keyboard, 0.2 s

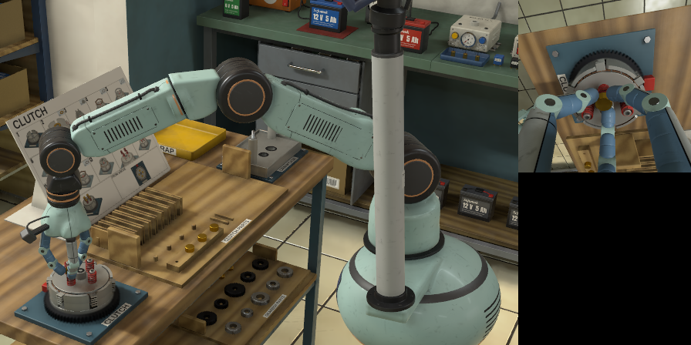R -340 939 1404, 0 100 0, -40 0 92, 17, tips 0 -17 146, 15 3 145, -13 13 146. Base. Camera 1049, 1 46 89, 100 -3 0

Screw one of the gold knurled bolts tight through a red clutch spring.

> d3 r11 w3 q3 z4 thumb 0 -1 0 index 1 1 0 middle -1 1 0
